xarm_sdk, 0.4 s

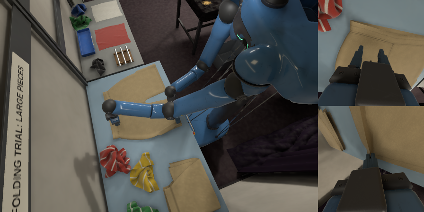R 279 218 838, -30 60 -74, 32 -67 -67, 3. L 678 274 909, 14 2 -99, 44 -90 5, 46. Base. Camera 336 549 1826, 8 -40 -91, -99 -11 -4
right.set_servo_cartesian([278.9, 217.8, 838.4, -138.2, 0.4, 25.9])
right.set_gripper_position(23)
left.set_servo_cartesian([678.2, 273.9, 909.4, 177.3, -7.4, 26.6])
left.set_gripper_position(412)
base.move(0.0, 0.0, 0.0)

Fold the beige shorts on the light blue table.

right.set_servo_cartesian([279.0, 217.5, 838.3, -138.1, 0.4, 25.9])
right.set_gripper_position(0)
left.set_servo_cartesian([683.8, 293.3, 900.1, 178.0, -7.4, 26.5])
base.move(0.0, -0.1, 0.0)
